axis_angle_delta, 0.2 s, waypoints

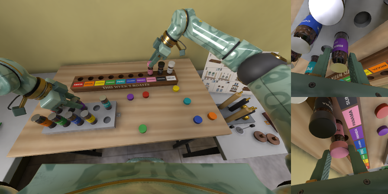R 604 -33 126, 4 51 -86, -100 8 0, 35. L 378 295 88, 20 -28 -94, 82 58 0, 36. Base. Head 0 56. Camera 162 0 451, 56 0 -83, 0 -100 0

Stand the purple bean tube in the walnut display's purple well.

right position: 0.1 0.0 -0.7; rotation: -1.00 0.09 -0.05 5.4; gripper: 2.4
left position: 0.0 0.0 0.0; rotation: 0.05 -0.87 0.48 0.2; gripper: 1.8
